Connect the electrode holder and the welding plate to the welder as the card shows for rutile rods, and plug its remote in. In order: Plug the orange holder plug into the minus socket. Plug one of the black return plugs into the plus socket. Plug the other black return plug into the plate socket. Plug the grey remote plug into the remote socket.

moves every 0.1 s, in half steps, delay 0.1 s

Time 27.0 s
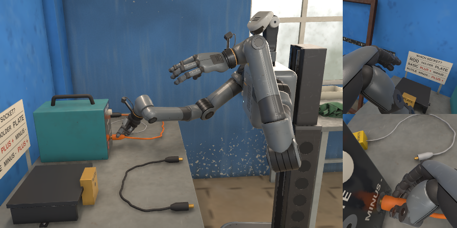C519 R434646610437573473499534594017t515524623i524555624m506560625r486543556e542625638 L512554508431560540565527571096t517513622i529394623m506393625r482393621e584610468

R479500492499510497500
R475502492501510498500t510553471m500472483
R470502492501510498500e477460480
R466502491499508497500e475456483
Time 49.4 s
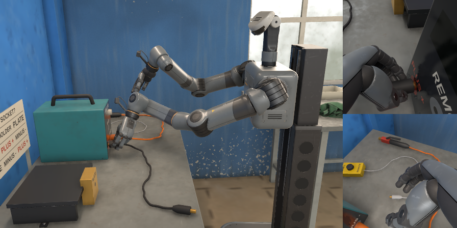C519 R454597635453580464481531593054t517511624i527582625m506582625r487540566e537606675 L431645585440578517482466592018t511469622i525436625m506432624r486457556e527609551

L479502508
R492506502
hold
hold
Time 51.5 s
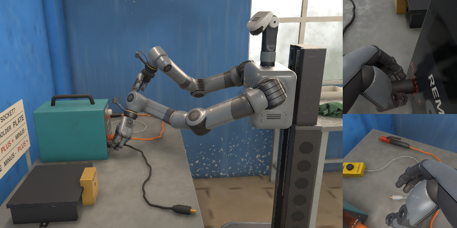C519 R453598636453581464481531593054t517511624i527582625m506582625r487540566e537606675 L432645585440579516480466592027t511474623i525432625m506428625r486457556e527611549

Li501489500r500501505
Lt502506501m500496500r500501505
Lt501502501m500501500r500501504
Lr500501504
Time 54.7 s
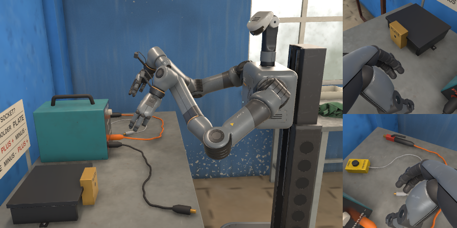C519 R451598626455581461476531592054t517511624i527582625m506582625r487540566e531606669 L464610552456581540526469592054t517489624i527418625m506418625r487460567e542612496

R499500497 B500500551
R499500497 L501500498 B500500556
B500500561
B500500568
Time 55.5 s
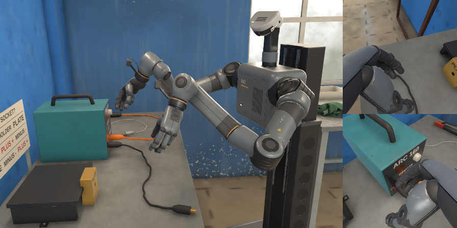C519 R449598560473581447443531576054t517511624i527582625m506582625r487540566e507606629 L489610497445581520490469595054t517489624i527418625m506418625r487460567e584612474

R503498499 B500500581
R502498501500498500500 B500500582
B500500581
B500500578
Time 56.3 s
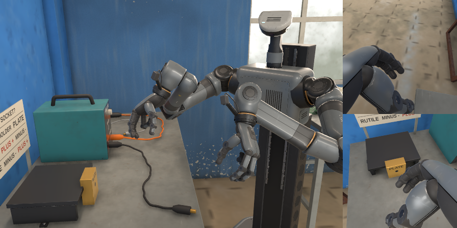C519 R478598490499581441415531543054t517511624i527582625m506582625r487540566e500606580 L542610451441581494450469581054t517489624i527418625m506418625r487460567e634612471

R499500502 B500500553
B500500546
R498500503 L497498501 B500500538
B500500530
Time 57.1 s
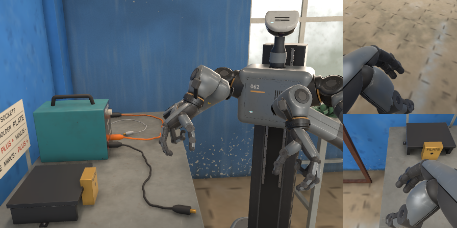C519 R505598460513581442408531523054t517511624i527582625m506582625r487540566e505606553 L576610437444581480432469566054t517489624i527418625m506418625r487460567e660613479

R497500501
hold
hold
hold
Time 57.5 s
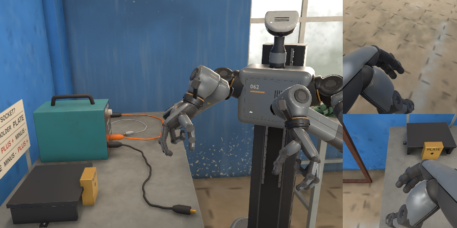C519 R504598460513581442408531523054t517511624i527582625m506582625r487540566e505606553 L576610437444581480432469566054t517489624i527418625m506418625r487460567e660613479

R499504502500496500500
R496508502500492500500
R495514504500484500500
R495520504503476499500
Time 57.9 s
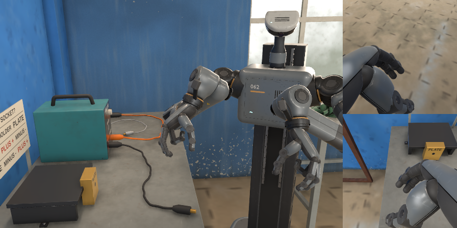C519 R504599461514581443407531520054t517511624i527582625m506582625r487540566e504606554 L576610437444581480432469566054t517489624i527418625m506418625r487460567e660613479

R493526505503470499500
R493532505502466501500
R493534508500466500500
R493534508501464498500
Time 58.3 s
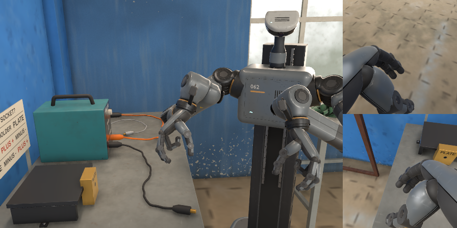C519 R503606462528582450405530496054t517511624i527582625m506582625r487540566e501611563 L576610437444581480432469566054t517489624i527418625m506418625r487460567e660613479

R494534506502464501500
R494534506502464501500
R493534508500464500500
R495534509500464500500e490508533
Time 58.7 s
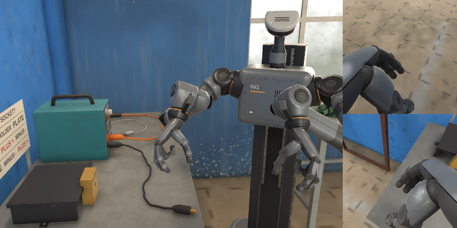C519 R502612463539582459408530474054t517511624i527582625m506582625r487540566e499613568 L576610437444581480432469566054t517489624i527418625m506418625r487460567e660613479

R496534511500464500500e491506532
R496536511500464500500e493508528
R497536510498464499500
R497536510498464499500
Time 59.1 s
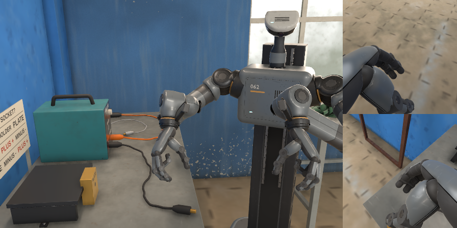C519 R502621466550583473421530447054t517511624i527582625m506582625r487540566e497615576 L576610437444581480432469566054t517489624i527418625m506418625r487460567e660613479

R496538511497466501500
R497538512497466501500
R498538515497464501500
R499538513497464501500
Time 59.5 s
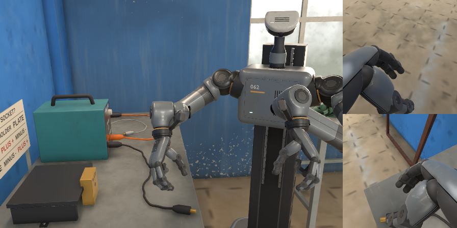C519 R501629469555582484436529429054t517511624i527582625m506582625r487540566e497617579 L576610437444581480432469566054t517489624i527418625m506418625r487460567e660613479

R498538515497464501500
R498536515496466502500
R499534513496470502500
R502528513497474501500
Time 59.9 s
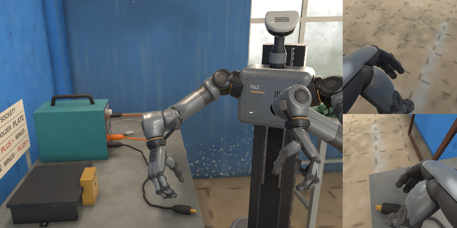C519 R501637472556583497457526414054t517511624i527582625m506582625r487540566e497618582 L576610437444581480432469566054t517489624i527418625m506418625r487460567e660613479

R501520510497482501500
R501512505497488501500
R501506503500494500500
hold
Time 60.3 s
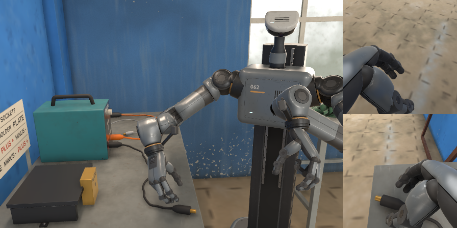C519 R501642475555583504471524407054t517511624i527582625m506582625r487540566e498619582 L576610437444581480432469566054t517489624i527418625m506418625r487460567e660613479

hold
R500500500
Rt500503500i500497500m500497500
R501508498495500501500t500505500i500495500m500495500
R505516496486500504500m500495500
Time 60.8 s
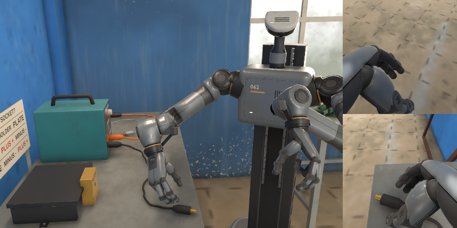C519 R501643474555583503471523407050t517513624i527580625m506580625r487540566e498620582 L576610437444581480432469566054t517489624i527418625m506418625r487460567e660613479

R508528493478498506500t500504500i500496500m500496500
R511538493472498509500t501512499i500494499m500494499r500500499
R513542494474500508500t500501500i500498500m500499500r500500501
R513542494484500504500t500509499i500494499m500495499r500500499
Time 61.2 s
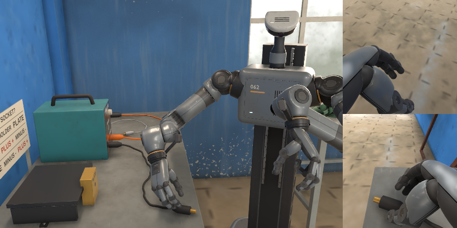C519 R503649473551586490471506404037t517521623i526574625m506574624r487540566e500624587 L576610437444581480432469566054t517489624i527418625m506418625r487460567e660613479

R510538494492500502500t499496500i500502500m500502500r500500501
R509532496
R505524499
R502514501
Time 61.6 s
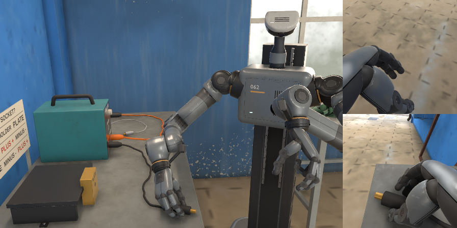C519 R505657471549586485471500404038t516520623i526575624m506574623r487540567e504629590 L576610437444581480432469566054t517489624i527418625m506418625r487460567e660613479

Rm500502502
R502514501m500502502
hold
Rm500504503
R502512504t501503500i500498500m500501502
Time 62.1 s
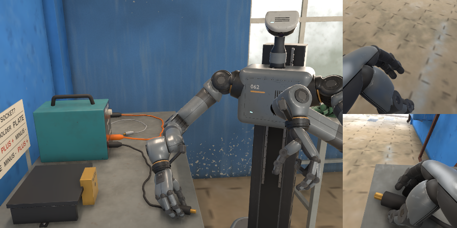C519 R505657471549586484471498404040t516518623i526576624m506573623r487540567e504629590 L576610438444581480432469566054t517489624i527418625m506418625r487460567e660613479

R501510503t501505500i500496500m500498502
R502508501m500497501
Rt500504500i500496500m500497501
Rt500504500i500496500m500496500
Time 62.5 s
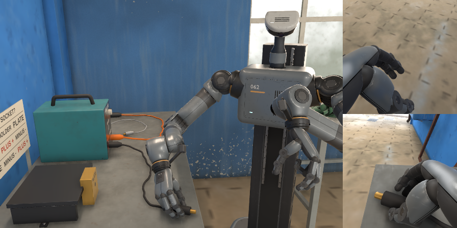C519 R505656471549586484471499404033t517523623i526572624m506572624r487540567e504629590 L576610437444581480432469566054t517489624i527418625m506418625r487460567e660613479

R502508504i500496500
Rt500503500i500496500m500496500
Rt500504500i500496500m500496501
Ri500496500
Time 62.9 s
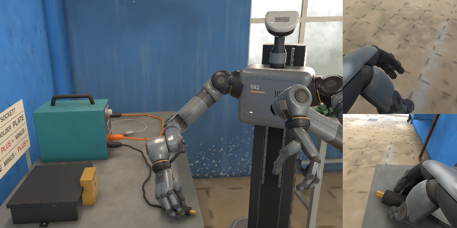C519 R505656471549586484471499404026t517526624i525567625m506569624r487540567e504629590 L576610437444581480432469566054t517489624i527418625m506418625r487460567e660613479

Rt500499500i500501500m500496501
Rm500496500
Rm500495500
Rm500495500
Rt501510498i500496499m500497499r500500499
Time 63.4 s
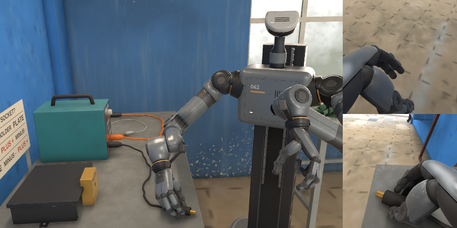C519 R505656471549586484471499404026t517524624i525568625m506566624r487540567e504629590 L576610437444581480432469566054t517489624i527418625m506418625r487460567e660613479

Rt503531490i499485496m500488495r500500498
Rt506548476i498476491m500479489r500500497
Rt507549471i498474489m500475487r500500497
Rt507548471i498473488m500473486r500500497
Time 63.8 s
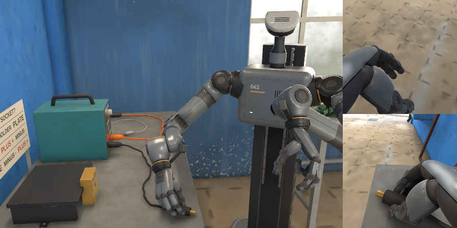C519 R505656471549586484471499404020t517529623i525566624m506566624r487540565e504629590 L576610437444581480432469566054t517489624i527418625m506418625r487460567e660613479

Rr500500497
R501506503t508547472r500500497
R501500503r500500497
R499490502503502499500
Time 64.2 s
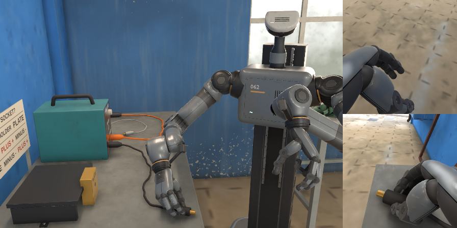C519 R505656471549586484471499404019t517530623i525566624m506566624r487540561e504629590 L576610437444581480432469566054t517489624i527418625m506418625r487460567e660613479

R496476502503510499500m500472485r500501497
R492464502504516498500t507542477i498476490m500475487
R487462502505524496500t505536483i498479493m500478490r500501498
R482464503506532494500t506539481i498478492m500477489r500501498
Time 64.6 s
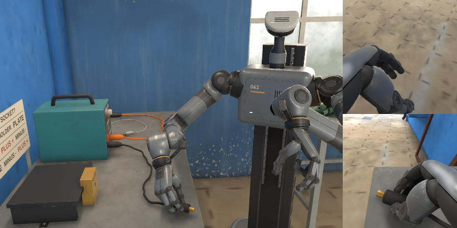C519 R504651471549585482462502407020t517530623i525566624m506566624r487541558e503629591 L576610437444581480432469566054t517489624i527418625m506418625r487460567e660613479

R479474504506534494500t507543476i498475490m500474487r500501499
R477478503506534494500t508547472i498472488m500472484r500501499
R475482504506536494500r500501500
R474484505506536494500
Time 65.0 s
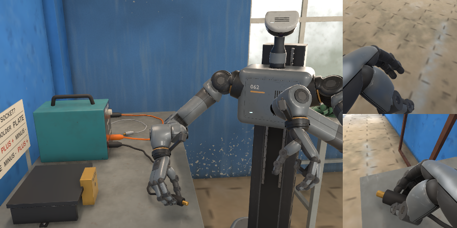C519 R499645472547584473440508421019t517530623i525566624m506566624r487542556e504629591 L576610437444581480432469566054t517489624i527418625m506418625r487460567e660613479

R474486505506534494500
R472486504505534496500
R469486505505536496500
R471488506505536496500
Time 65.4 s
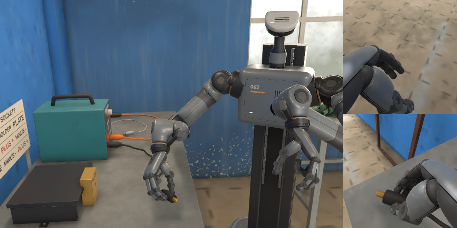C519 R493643473543583465423513437019t516530623i525566624m506566624r486543557e505630591 L576610437444581480432469566054t517489624i527418625m506418625r487460567e660613479

R471488506505536496500
R471488506504536498500
R468490507504536498500e499496490
R470492508503536495500
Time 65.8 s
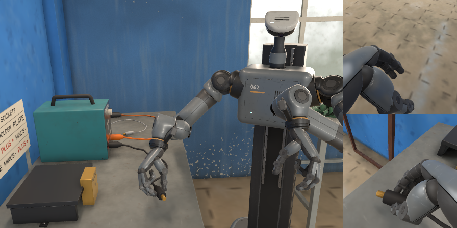C519 R486640474535583456409518461019t516530623i525566624m506566624r486543557e506631589 L576610437444581480432469566054t517489624i527418625m506418625r487460567e660613479

R469492510503536495500
R471492511505536496500
R471490511505536496500
R471492511502536497500
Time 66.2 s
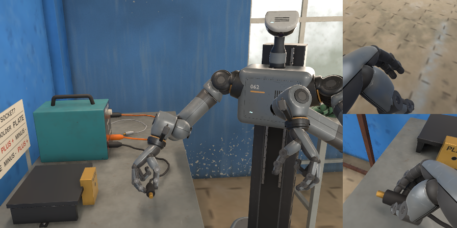C519 R478638476524583449403523492019t516530623i525566624m506566624r486543557e506630584 L576610437444581480432469566054t517489624i527418625m506418625r487460567e660613479

R472494512502536497500
R474494513502536497500
R476496514502536497500
R479498516500534496500
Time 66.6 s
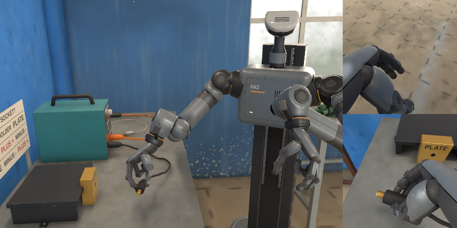C519 R472637478513583445405526516019t516530623i525566624m506566624r486543557e507630581 L576610437444581480432469566054t517489624i527418625m506418625r487460567e660613479

R479498516499536497500e503498488
R481498517498536499500e503498488
R482500519498536499500e507502488
R484502519497536498500e509504489
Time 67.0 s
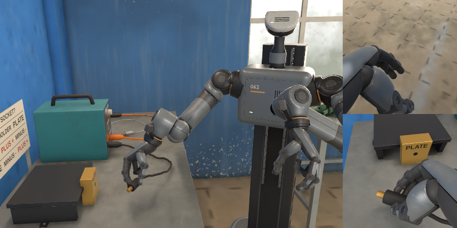C519 R467636482498582443415528543019t516530623i525566624m506566624r486543557e509631578 L576610437444581480432469566054t517489624i527418625m506418625r487460567e660613479

R486502520496536500500
R488504521496536500500
R490506522497536501500
R489506523497536501500
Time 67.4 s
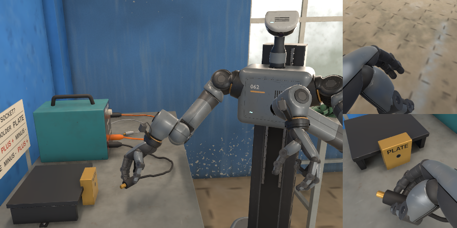C519 R463637487483580442430531564019t516530623i525566624m506566624r486543557e511632576 L576610437444581480432469566054t517489624i527418625m506418625r487460567e660613479

R491508523496536500500
R491510523497536501500
R491512523498538499500
R492510521497538498500
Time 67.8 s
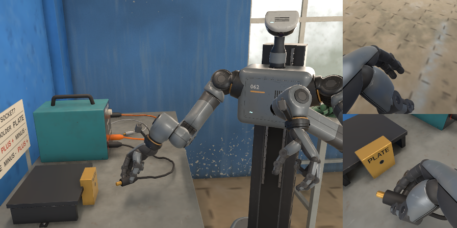C519 R461639491469578446447533578019t516530623i525566624m506566624r486543557e514633574 L576610437444581480432469566054t517489624i527418625m506418625r487460567e660613479

R492510518497536498500e531508472
R490510517498536499500e541510461
R489514515498536499500e540506459
R484514512497534498500e532500461
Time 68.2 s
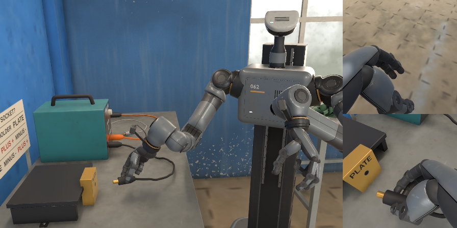C519 R458642497455578456475536590019t516530623i525566624m506566624r486543557e522635565 L576610437444581480432469566054t517489624i527418625m506418625r487460567e660613479

R477516507497528498500t509546473m500471484e523494465
R475516504498520499500e515490470
R477512503501512498500e509490477
R484508500e504490486
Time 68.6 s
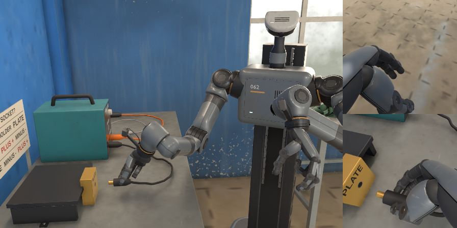C519 R453646498448578464493538592019t516530623i525566624m506566624r486543557e525634559 L576610437444581480432469566054t517489624i527418625m506418625r487460567e660613479

R491504499500502500500e501496494
hold
hold
hold
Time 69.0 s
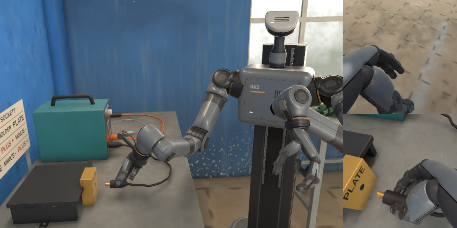C519 R451647498448578465494538592019t517530623i525566624m506566624r486543557e526633558 L576610437444581480432469566054t517489624i527418625m506418625r487460567e660613479

R490500501
R480500502
R471498502501500503500e494490494
R466498503501498503500e497490489
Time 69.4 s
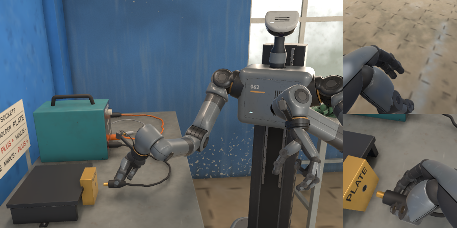C519 R449647498448578465494538592019t517530623i525566624m506566624r486543557e525632558 L576610437444581480432469566054t517489624i527418625m506418625r487460567e660613479

R469500501e496490491
R475498499
R479498500
R481498501e498490492
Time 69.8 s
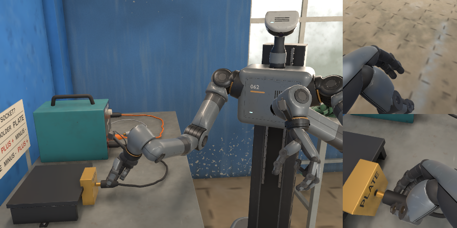C519 R441647498448577464492537592019t517530623i525566624m506566624r486543557e523629556 L576610437444581480432469566054t517489624i527418625m506418625r487460567e660613479

R484500500499500502500e503492490
R484500500e502494492
hold
hold
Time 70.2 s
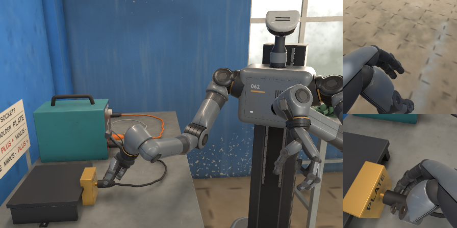C519 R439646498447577464492538592019t516530623i525566624m506566624r486543557e523628554 L576610437444581480432469566054t517489624i527418625m506418625r487460567e660613479

hold
hold
hold
R489500496501506498500
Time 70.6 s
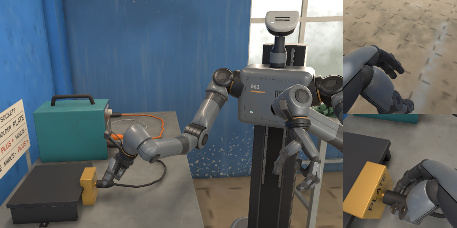C519 R439647498447577464492538592019t516530623i525566624m506566624r486543557e523628554 L576610437444581480432469566054t517489624i527418625m506418625r487460567e660613479

R482498494502510497500
R478498494499510497500
R474500494498510499500
R469500493499508497500t509547471i498473489m500473486
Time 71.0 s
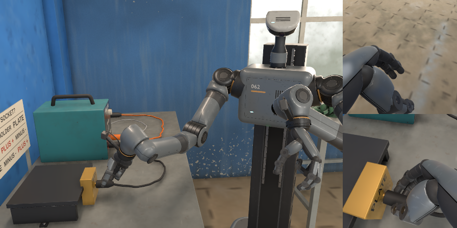C519 R438646498447579468499537593019t515530622i525566624m506567625r486543557e522624550 L577610437444581480432469566054t517489624i527418625m506418625r487460567e660613479

R466500491498508499500
R466500491499506502500
hold
hold
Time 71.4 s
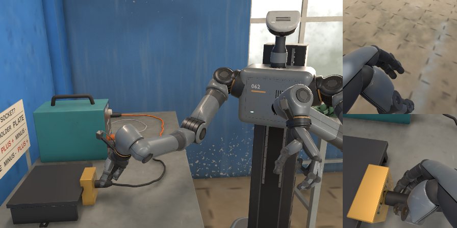C519 R436646498448580471505537593019t511533621i525567625m506570625r486543557e520620548 L577610438444580480432469566054t517489624i527418625m506418625r487460567e660613479

hold
R484502495
R492500498499498502500
R500500500500500500500
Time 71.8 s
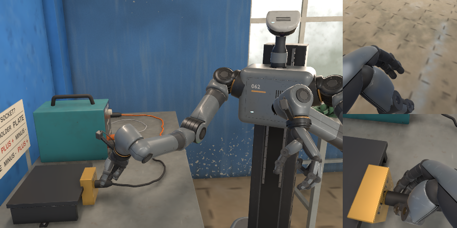C519 R437646498448580472506537593019t512533621i525567625m506570625r486543557e520620548 L576610438444581480432469566054t517489624i527418625m506418625r487460567e660613479

R506500501
hold
hold
R505498499 Le510488494
